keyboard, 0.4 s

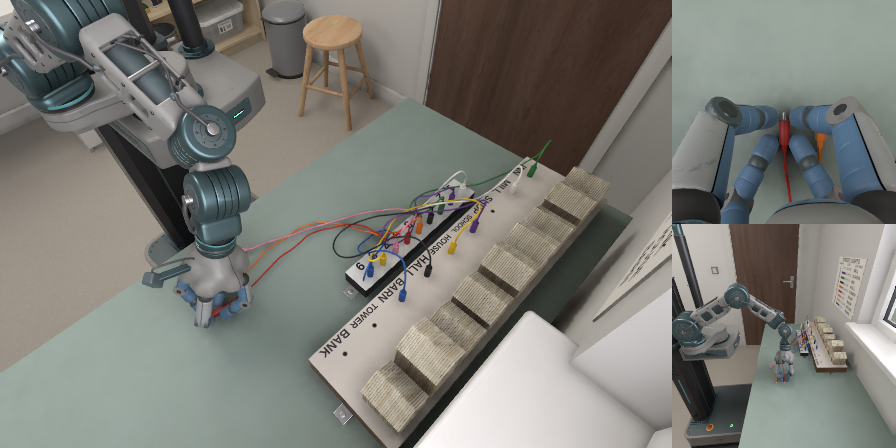R -250 640 298, -27 94 -21, 7 24 97, 23, tips 0 -21 157, 21 0 157, 0 21 158, -21 0 157. Camera 1404, -4 80 60, 100 5 0

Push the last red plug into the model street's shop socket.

> x16 thumb 0 9 0 index -7 0 0 middle 0 -9 0 ring 8 0 0
